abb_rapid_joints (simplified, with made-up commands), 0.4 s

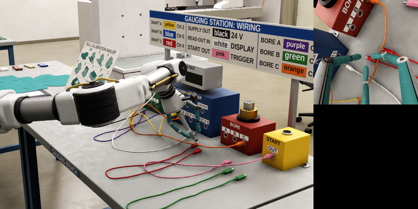R joints 119 51 -100 89 -96 62 30, 770 -209 898, 55 12 -82, -81 -17 -57, 31, tips 0 -20 199, 19 11 199, -20 12 199. Torso joints 185. Base. Camera 61 -1521 1447, 38 88 -28, 92 -40 -1
MoveAbsJ [119.1,51.1,-100.3,89.5,-96.4,61.8,29.7], v10, fine, tool0;
g_MoveTo 30.9;
Set_thumb [0.0,-20.4,199.4];
Set_index [19.5,11.2,199.0];
Set_middle [-19.6,11.5,198.9];
Set_torso [184.7];
Set_base [0.0,0.0,0.0];

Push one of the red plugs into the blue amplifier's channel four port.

MoveAbsJ [116.5,49.6,-100.7,87.9,-98.5,59.1,30.8], v80, fine, tool0;
g_MoveTo 21.4;
Set_thumb [0.0,-18.1,199.4];
Set_index [16.5,10.0,199.0];
Set_middle [-17.9,10.6,199.9];
Set_base [-0.1,0.1,0.0];
